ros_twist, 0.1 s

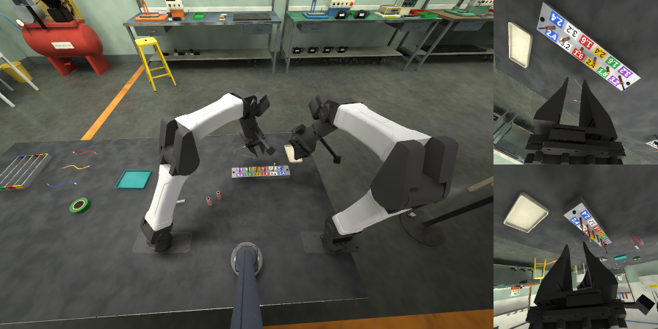R 356 -209 132, 19 47 -86, -92 38 1, 26. L 378 -56 121, 14 -21 -97, -38 89 -25, 26. Head 0 52. Camera -85 0 638, 62 0 -79, 0 -100 0

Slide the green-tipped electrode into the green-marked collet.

right_twist: {linear: {x: 0.000, y: 0.000, z: 0.000}, angular: {x: 0.00, y: 0.00, z: 0.00}}
right_gripper: {position: 0.026}
left_twist: {linear: {x: 0.066, y: 0.009, z: -0.034}, angular: {x: 0.05, y: 0.19, z: 0.65}}
left_gripper: {position: 0.026}
head: {pan: 0.00, tilt: 0.00}
